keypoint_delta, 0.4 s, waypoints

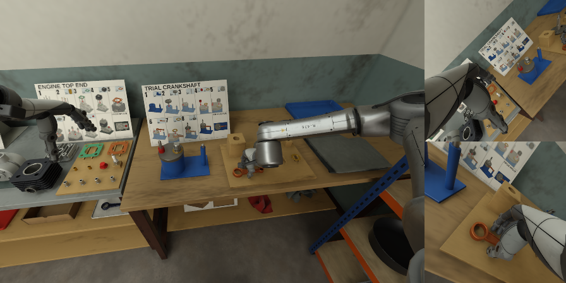R 151 604 493, 1 100 0, -11 0 99, 39, tips 14 23 134, 26 78 136, 6 78 135, -11 43 71. L -360 309 348, 0 100 0, -15 0 -99, 104, tips 9 10 133, 25 -112 135, 6 -113 135, -11 -113 131. Base. Camera 633, 0 66 75, 100 0 0

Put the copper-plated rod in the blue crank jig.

R500501500500500507501500492t501505500i500495500m500496500r500500500 L500500500 B500500500
